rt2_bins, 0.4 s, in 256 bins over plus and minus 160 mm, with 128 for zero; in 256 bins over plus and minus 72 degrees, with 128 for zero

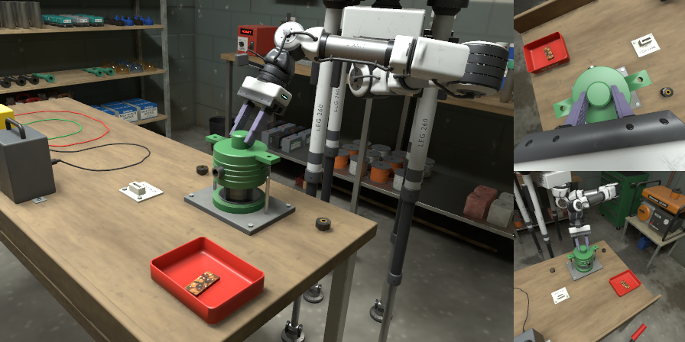R 634 -214 169, 47 -28 -84, -50 -86 1, 41. Base. Camera 1417 101 455, -86 -31 -40, -36 93 5

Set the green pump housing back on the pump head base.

0 128 128 120 128 128 128 194 128 128 128
